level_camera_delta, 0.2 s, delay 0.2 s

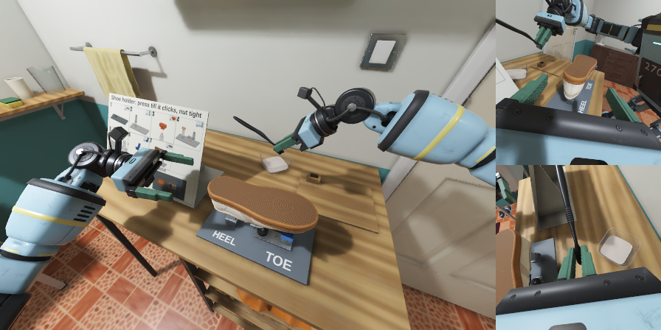R 93 284 431, -65 70 31, 43 0 90, 12. L -165 289 304, 98 13 -14, -14 2 -99, 110. Base. Camera 465, 0 64 77, 100 0 0

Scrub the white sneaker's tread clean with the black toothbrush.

R518543570503500507488 L528524500498500487500 B500500500
